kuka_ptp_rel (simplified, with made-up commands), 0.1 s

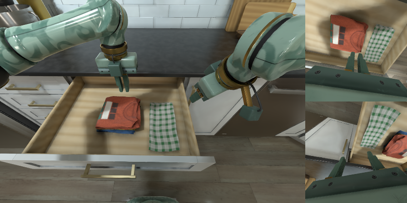R joints 131 48 -103 137 112 -95 92, 446 -161 241, 43 4 -90, -41 90 -16, 66. L joints 105 28 -80 98 143 -127 -63, 497 103 218, -7 -1 -100, 0 -100 1, 11. Torso joints 226. Base. Head 0 50. Camera 193 0 505, 64 0 -77, 0 -100 0

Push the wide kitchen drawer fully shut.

R: PTP_REL {A1 -0.62, A2 2.78, A3 0.71, A4 -0.29, A5 -0.43, A6 -0.17, A7 -6.10}
L: PTP_REL {A1 0.30, A2 0.91, A3 -0.52, A4 3.19, A5 1.04, A6 1.01, A7 1.80}
L: GRIP(6.8)
